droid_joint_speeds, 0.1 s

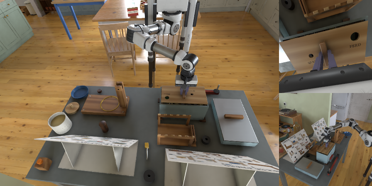R joints 43 104 -95 105 -76 82 61, 717 84 172, -3 1 -100, 0 -100 -1, 15. Torso joints 674. Base. Camera 1344 -46 848, -66 -14 -74, -13 99 -8

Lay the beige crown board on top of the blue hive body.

[0.00, -0.03, -0.04, -0.02, -0.04, -0.03, -0.02, 0.99, 0.000, 0.000, 0.000, 0.00]
